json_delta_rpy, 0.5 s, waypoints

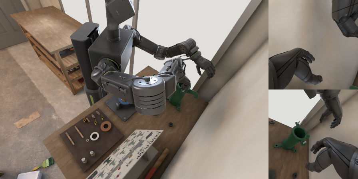R 469 -77 283, 2 -11 -99, 88 47 -3, 36, tips 12 15 104, 20 64 105, 5 64 105, -8 34 55, -18 33 50. L 603 23 334, 54 -8 -84, -56 72 -42, 50, tips 13 -8 104, 18 -71 105, 3 -70 105, -10 -71 102, -23 -73 92. Base. Camera 280 -617 839, -9 63 -77, 97 22 7

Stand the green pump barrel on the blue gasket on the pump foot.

{"right": {"position": {"x": -3.5, "y": 5.0, "z": 2.3}, "rotation": {"roll": 0.1, "pitch": -0.4, "yaw": 0.4}, "thumb": {"thumb_x": 0.0, "thumb_y": 0.4, "thumb_z": 0.3}, "index": {"index_x": 0.0, "index_y": -0.5, "index_z": 0.1}, "middle": {"middle_x": 0.1, "middle_y": -0.4, "middle_z": 0.2}, "ring": {"ring_x": -0.1, "ring_y": 0.1, "ring_z": -0.1}, "little": {"little_x": 0.3, "little_y": 0.1, "little_z": -1.3}}, "left": {"position": {"x": -3.5, "y": 5.4, "z": 1.9}, "rotation": {"roll": -0.7, "pitch": -0.1, "yaw": -0.2}, "thumb": {"thumb_x": 0.2, "thumb_y": 0.4, "thumb_z": 0.1}, "index": {"index_x": 0.0, "index_y": -0.6, "index_z": 0.1}, "middle": {"middle_x": 0.0, "middle_y": -0.6, "middle_z": 0.1}, "ring": {"ring_x": 0.0, "ring_y": 0.2, "ring_z": 0.0}, "little": {"little_x": -0.6, "little_y": 0.3, "little_z": 0.5}}, "base": {"forward": -0.4, "left": 3.1, "turn_left": -0.2}}
